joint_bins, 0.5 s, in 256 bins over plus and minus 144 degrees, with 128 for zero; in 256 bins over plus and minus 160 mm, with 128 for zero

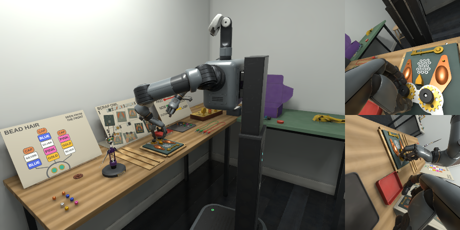R joints 65 85 -88 121 103 -22 -70, 520 -204 919, 44 1 -90, -8 100 -3, 29, tips 17 15 108, 27 77 109, 6 44 74, -13 40 67. L joints 65 44 -81 92 114 -74 -97, 456 74 854, 1 1 -100, 85 53 1, 33, tips 17 -22 124, 26 -72 125, 6 -72 125, -13 -40 67. Torso joints 712. Base. Camera -272 1169 1378, 47 -84 -28, -88 -48 -4

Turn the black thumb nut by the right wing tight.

128 128 128 128 128 128 128 76 128 128 128 128 128 128 128 128 128 128 128 128 125 143 123 147 110 162 179 89 128 128 128 128 128 128 128 128 128 128 128 128 128 128 128 128
